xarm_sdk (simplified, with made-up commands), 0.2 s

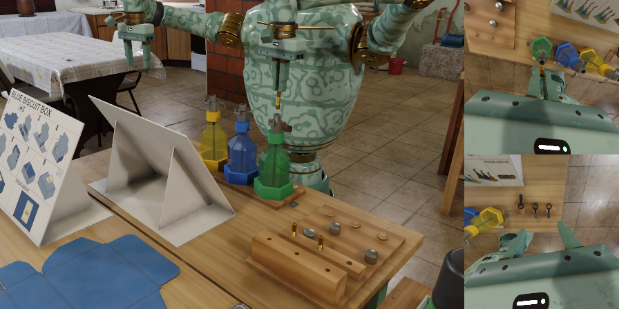R 393 -409 306, 1 0 -100, 0 -100 0, 62. L 429 103 315, 1 0 -100, -22 -98 0, 9. Base. Camera 1355 536 590, -77 -48 -42, -53 85 1
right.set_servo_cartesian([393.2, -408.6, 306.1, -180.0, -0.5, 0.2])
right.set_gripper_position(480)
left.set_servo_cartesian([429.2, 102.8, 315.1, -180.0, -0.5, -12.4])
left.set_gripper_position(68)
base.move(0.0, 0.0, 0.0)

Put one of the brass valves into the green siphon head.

right.set_servo_cartesian([393.3, -408.5, 306.1, -180.0, -0.5, 0.2])
left.set_servo_cartesian([429.8, 102.6, 313.1, -180.0, -0.5, -12.4])
left.set_gripper_position(0)
base.move(0.1, 0.1, 0.0)
